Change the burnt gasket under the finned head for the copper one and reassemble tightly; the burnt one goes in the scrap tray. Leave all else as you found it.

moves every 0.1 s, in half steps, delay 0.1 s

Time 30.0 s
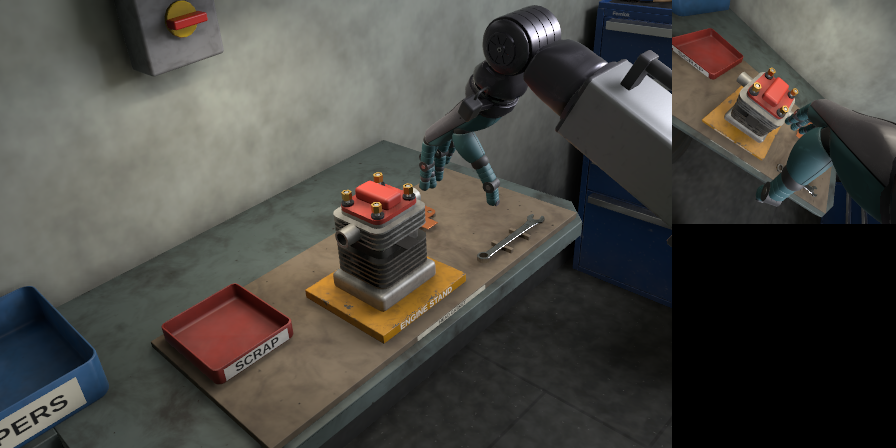C531 R528616453509599490432514572093t515490622i521603619m504605623r487606619l472602598e561574424

hold
hold
R479500540
R454500575
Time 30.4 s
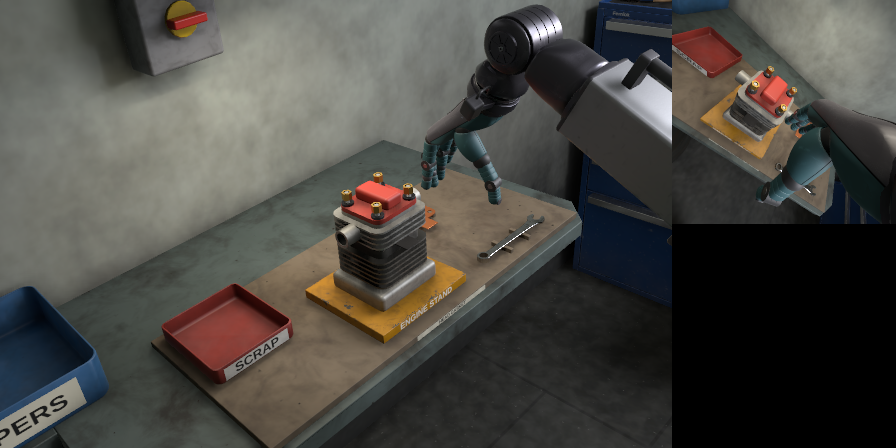C531 R529616453510599490432514572093t515490622i521603619m504605623r487606619l472602598e561574424

R435500578
R428500552
R425500499
R424500449
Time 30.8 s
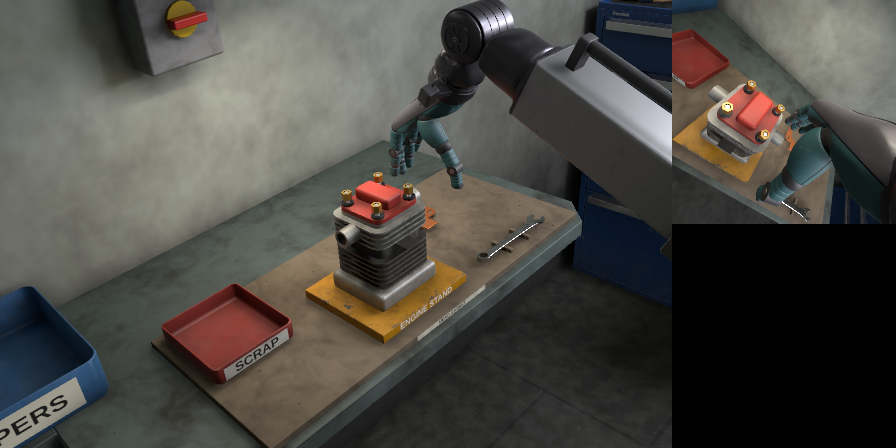C531 R516617467510599489432515572093t515490622i521603619m504605623r487606619l472602598e548573438

R423498424
R424500418i502497501
R425500417i501497501
R432500419
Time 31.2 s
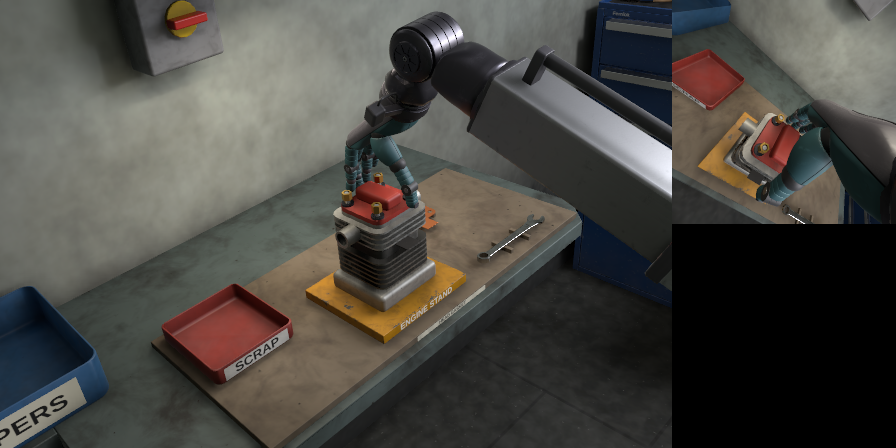C531 R500617454510599490432514572093t515490622i519606618m504607623r487607619l472602598e534573426

R469500418i502495502r501498501
R517500425i501500500
R559498433i500501500
R579498448
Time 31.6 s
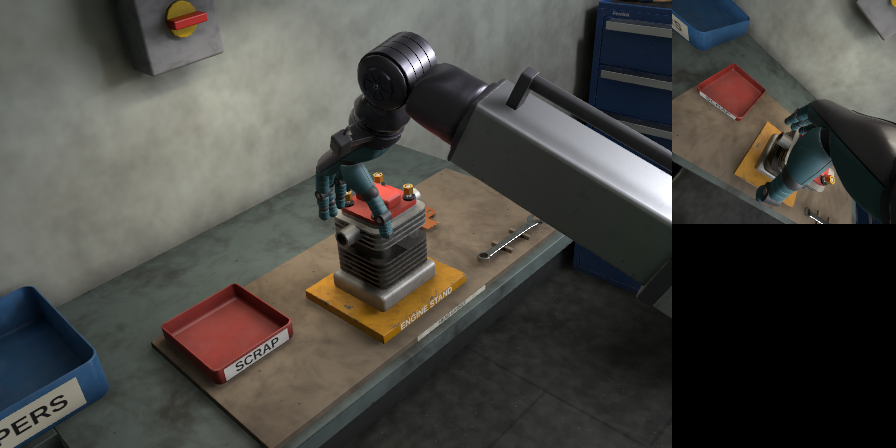C531 R493617437510599490432514572093t515490622i522603619m504605623r488606619l472602598e529573412

R585500498
R583500550r500501500
R581500575
R580500577
